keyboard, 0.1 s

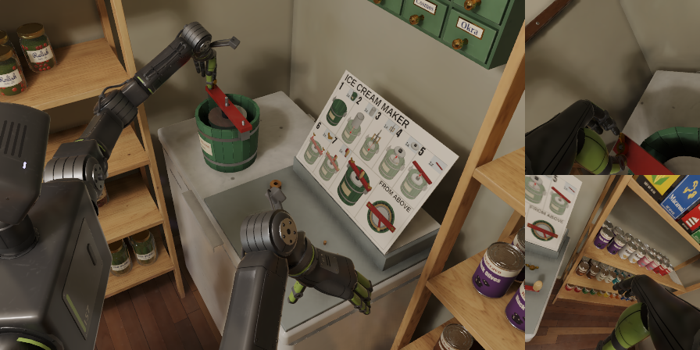R 110 705 437, 0 100 0, 100 0 7, 96, tips 15 -12 123, 21 106 124, 4 106 125, -13 107 122, -28 104 102. L -165 782 1267, 1 100 -1, 0 -1 -100, 39, tips 14 -14 125, 22 -58 124, 4 -78 125, -13 -78 122, -27 -80 109. Base. Camera 1852, 0 69 73, 100 0 0

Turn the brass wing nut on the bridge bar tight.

L> x7 index 0 3 -1
